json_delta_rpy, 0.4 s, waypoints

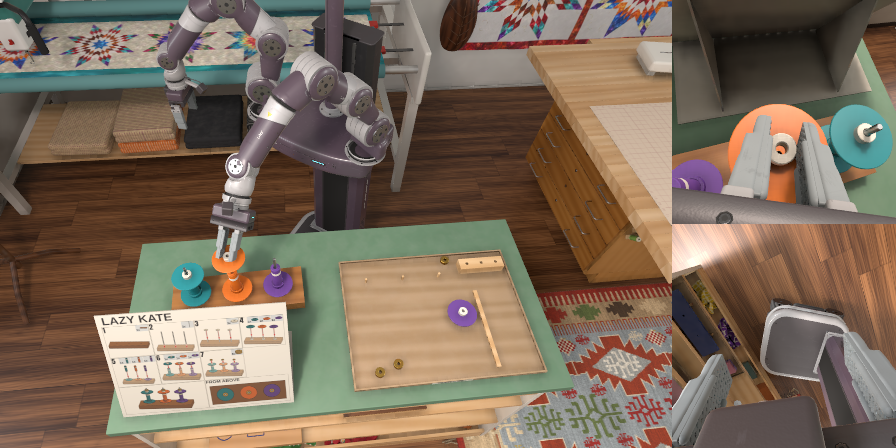R 205 -419 1030, 0 0 -100, -93 -38 0, 94. L 606 77 1088, 69 16 -71, 24 -97 1, 23. Base. Camera 993 587 2021, -53 -28 -80, -50 87 2

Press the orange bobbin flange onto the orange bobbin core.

{"right": {"position": {"x": -0.1, "y": 0.3, "z": 0.1}, "rotation": {"roll": 0.0, "pitch": -0.1, "yaw": 0.0}}, "left": {"position": {"x": 1.2, "y": -2.3, "z": -3.1}, "rotation": {"roll": -0.2, "pitch": 0.2, "yaw": -0.3}, "grip": 0.01}, "base": {"forward": 0.1, "left": 0.2, "turn_left": 0.0}}
